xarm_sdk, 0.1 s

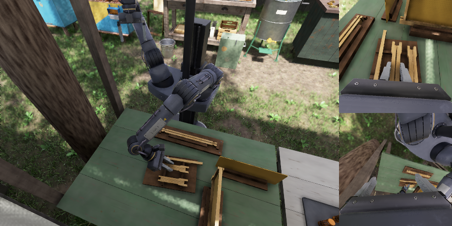R 205 -218 449, 24 17 -96, -57 82 0, 110. L 576 222 56, -24 64 -73, 94 35 0, 24. Base. Camera 868 404 845, -56 -35 -75, -51 86 -2
right.set_servo_cartesian([205.3, -217.5, 449.1, 179.9, 17.2, -145.6])
right.set_gripper_position(850)
left.set_servo_cartesian([576.4, 221.9, 56.1, -179.7, -43.0, 110.3])
left.set_gripper_position(186)
base.move(0.0, 0.0, 0.0)

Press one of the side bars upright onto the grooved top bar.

right.set_servo_cartesian([205.0, -217.2, 449.3, 179.9, 17.2, -145.6])
left.set_servo_cartesian([570.2, 216.5, 84.5, -178.2, -35.6, 108.8])
left.set_gripper_position(2)
base.move(-0.3, 0.2, 0.0)
